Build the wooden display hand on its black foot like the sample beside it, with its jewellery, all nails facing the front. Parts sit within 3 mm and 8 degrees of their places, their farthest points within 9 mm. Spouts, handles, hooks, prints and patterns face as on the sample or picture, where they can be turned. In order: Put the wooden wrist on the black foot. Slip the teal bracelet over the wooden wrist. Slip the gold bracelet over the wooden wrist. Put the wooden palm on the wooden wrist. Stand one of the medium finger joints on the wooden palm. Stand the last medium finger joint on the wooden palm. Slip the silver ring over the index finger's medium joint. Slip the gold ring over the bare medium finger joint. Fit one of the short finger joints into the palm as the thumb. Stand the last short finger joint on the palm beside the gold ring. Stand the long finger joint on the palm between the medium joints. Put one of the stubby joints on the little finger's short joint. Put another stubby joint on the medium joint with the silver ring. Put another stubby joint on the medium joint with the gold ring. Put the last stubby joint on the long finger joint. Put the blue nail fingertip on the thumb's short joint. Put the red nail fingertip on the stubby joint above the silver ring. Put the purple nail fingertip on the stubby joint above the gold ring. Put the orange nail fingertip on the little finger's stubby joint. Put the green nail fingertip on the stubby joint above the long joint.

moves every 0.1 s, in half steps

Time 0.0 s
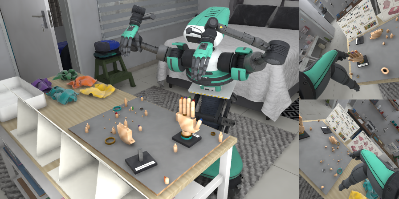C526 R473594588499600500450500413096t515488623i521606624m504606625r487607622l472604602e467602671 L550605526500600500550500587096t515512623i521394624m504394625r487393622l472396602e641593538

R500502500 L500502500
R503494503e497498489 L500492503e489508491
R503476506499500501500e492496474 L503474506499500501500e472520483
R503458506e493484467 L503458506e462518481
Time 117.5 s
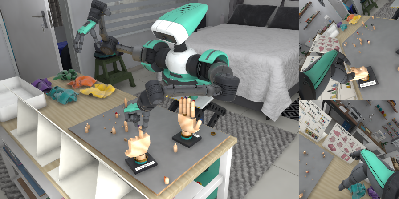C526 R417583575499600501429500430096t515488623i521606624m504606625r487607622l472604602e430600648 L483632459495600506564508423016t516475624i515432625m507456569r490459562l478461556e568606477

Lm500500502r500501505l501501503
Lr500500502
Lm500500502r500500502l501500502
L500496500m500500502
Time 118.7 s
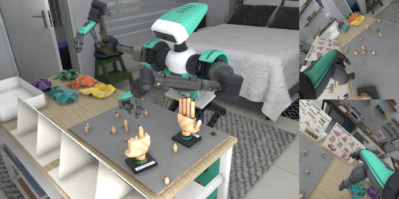C526 R417583576499600501429500430096t515488623i521606624m504606625r487607622l472604602e430599649 L476630482495600505569507428017t516476624i515431625m507457574r490460566l479461560e571604477

L467544600500494500500e494500500
L467544603500494500500e487496501
L465542602500494500500e480496503
L467542600501494501500e470498504
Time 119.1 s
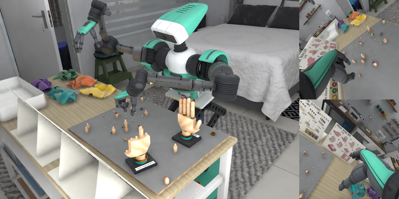C526 R417583575499600501429500430096t515488623i521606624m504606625r487607622l472604602e430599648 L467640506496600504572506431017t516476624i515431625m507457574r490460566l479461560e568605477

L467544600501494501500e470498504
L468546599500492500500
L471550585499494501500
L477556568499494501500
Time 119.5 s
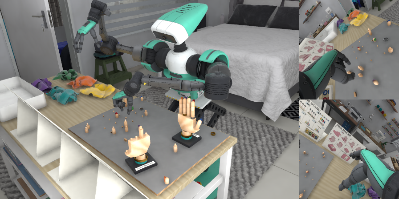C526 R416583576499600501429500430096t515488623i521606624m504606625r487607622l472604602e430600648 L461650524496600504575506435017t516476624i515431625m507457574r490460566l479461560e560605478

L486554542
L494544520
L499528504
L500516500
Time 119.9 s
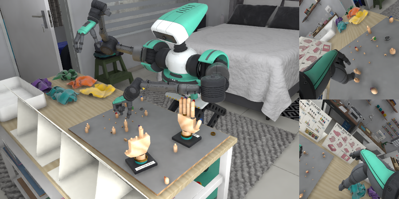C526 R417583575499600501429500430096t515488623i521606624m504606625r487607622l472604602e430600648 L460658529496600504576506436017t516476624i515431625m507457574r490460566l479461560e557608479

Le499492501
hold
hold
hold
L500512500t500498500i500501500
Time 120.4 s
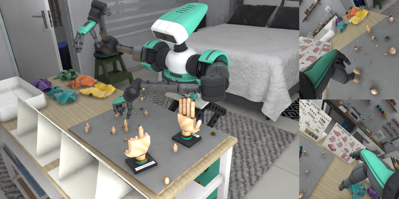C526 R417583576499600501429500430096t515488623i521606624m504606625r487607622l472604602e430600648 L459658528496600504576506436017t516476624i515431625m507457574r490460566l479461560e556607479

L499524501t500496500i500503500
L499530501
L500528500t499496500i499503500
L500522500t499496500i499503500
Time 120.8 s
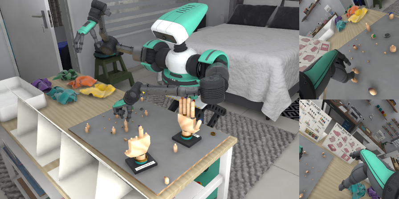C526 R417583575499600501429500430096t515488623i521606624m504606625r487607622l472604602e430600648 L459663529496600504576506436012t515472624i515434625m507457574r490460566l479461560e556609479

L500514500i500503500
L500508500t500496500i500504500
Li500504500
Lt500496500i500504500
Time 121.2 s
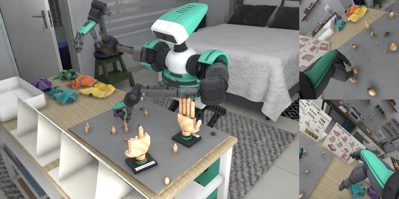C526 R417583576499600501429500430096t515488623i521606624m504606625r487607622l472604602e430600648 L459665529496600504576506436005t515467624i515438625m507457574r490460566l479461560e556610479

Lt500496500i501504500
Lt500496500i501504500
Lt500496500i500504500
Lt500496500i500504500
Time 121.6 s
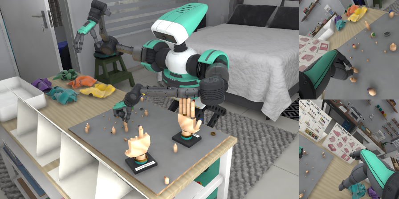C526 R417583575499600501429500430096t515488623i521606624m504606625r487607622l472604602e430600648 L459665529496600504576506436000t515463624i516442625m507457574r490460566l479461560e556610479

Lt500499500i500501500
Lt501496498i501505498m500500499r500500499l500500499
Lt501491496i502509496m500500497r500500497l500500497
L500498500t501491497l501500497
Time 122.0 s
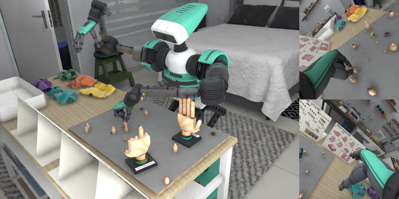C526 R417583575499600501429500430096t515488623i521606624m504606625r487607622l472604602e430600648 L459665529496600504576506436000t515462624i516444625m507457573r490460565l479461558e556610479

L501474499m500500497r500500497
L503448489i501508498m500500497r500500497l501499497
L509434460m500500497e524474496
L513438431m500500497r500500497l500500498e534476495
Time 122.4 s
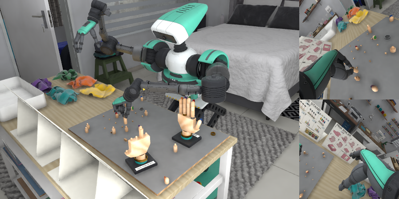C526 R417583576499600501429500430096t515488623i521606624m504606625r487607622l472604602e430600648 L460656525495600503576506436000t515462624i516444625m507457569r490460561l479460555e558607479

L518448410m500500497r500499497l500500498
L521456401
L522464397m500500497r500499497l500499498
L522462397
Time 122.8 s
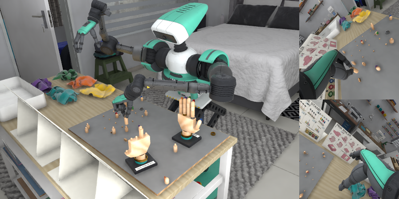C526 R417583575499600501429500430096t515488623i521606624m504606625r487607622l472604602e430599649 L464645505495600504576506436000t515462624i516444625m507456566r490459558l479460553e566607477

L522462397500500500500e518490499
L521462398m500499498r500499499l500499499e508486500
L521462398e501488501
L521462398e494490503
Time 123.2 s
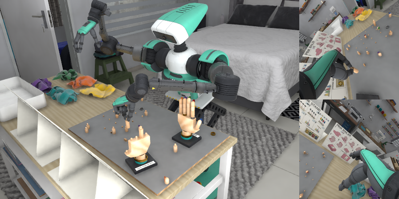C526 R417583575499600501429500430096t515488623i521606624m504606625r487607622l472604602e430600648 L468637484495600504576507436000t515462624i516444625m507456563r490458556l478459551e568605477

L521462398r499499499e489486506
L522464400e479482507
L521466404
L518472415
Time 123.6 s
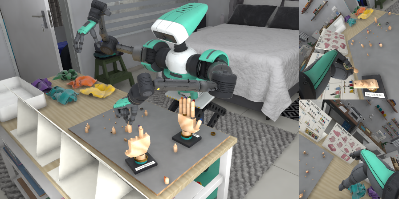C526 R417583575499600501429500430096t515488623i521606624m504606625r487607622l472604602e430599649 L473629463495600505576507435000t515462624i516444625m507455563r490458556l478458551e564603478

L513486439
L509502463497498500500
L504510484
L500510494
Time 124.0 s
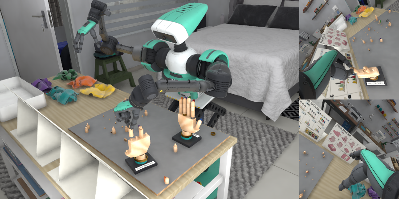C526 R417583575499600501429500430096t515488623i521606624m504606625r487607622l472604602e430599649 L475627454494600504576507436000t515462624i516444625m507455563r490458556l478458551e560602479

hold
hold
hold
hold
L501504501501500501500
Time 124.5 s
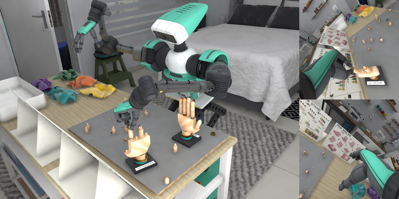C526 R417583575499600501429500430096t515488623i521606624m504606625r487607622l472604602e430599649 L475628454495600504576507436000t515462624i516444625m507455563r490458556l478458551e560602479

L503508503501500504500
L501512501
L501512501
L500510500
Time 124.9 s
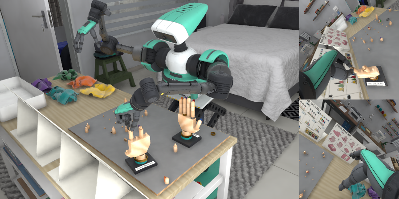C526 R417583575499600501429500430096t515488623i521606624m504606625r487607622l472604602e430599649 L475630454493600504576508436000t515462624i516444625m507455563r490458556l478458551e561604478

L500510500
L500514500
L500502500
hold
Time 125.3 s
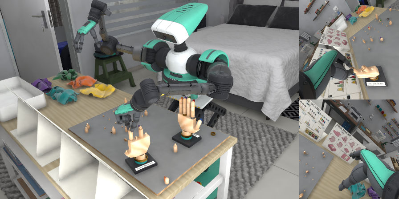C526 R417583576499600501429500430096t515488623i521606624m504606625r487607622l472604602e430599649 L475630454493600504576508436000t515462624i516444625m507455563r490458556l478458551e561604478

hold
hold
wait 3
L500504500
hold
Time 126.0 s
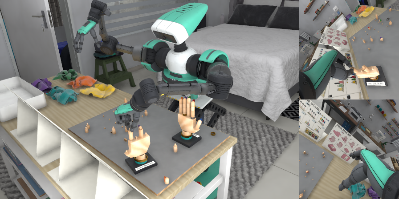C526 R417583575499600501429500430096t515488623i521606624m504606625r487607622l472604602e430599649 L475630454493600504576508436000t515462624i516444625m507455563r490458556l478458551e561604478

L501506499
L503506500
L501506501
L501506504
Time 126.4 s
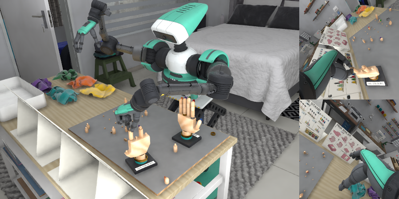C526 R417583576499600501429500430096t515488623i521606624m504606625r487607622l472604602e430599649 L475630454493600504576508436000t515462624i516444625m507455563r490458556l478458551e562604478

L500508503
L500508500
hold
hold
L501502499
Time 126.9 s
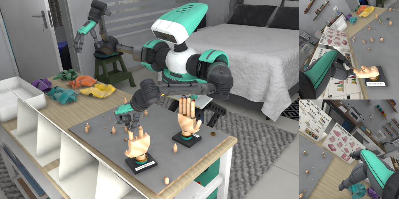C526 R417583576499600501429500430096t515488623i521606624m504606625r487607622l472604602e430599649 L475630454492600504576509436000t515462624i516444625m507455563r490458556l478458551e562604478

L500496500
L500496500
hold
hold
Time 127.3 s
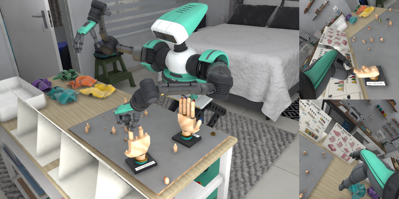C526 R416583575499600501429500430096t515488623i521606624m504606625r487607622l472604602e430599649 L475630454493600504576508436000t515462624i516444625m507455563r490458556l478458551e561604478

hold
L501500499504500499500
L501502496509500497500
L501506496509500497500
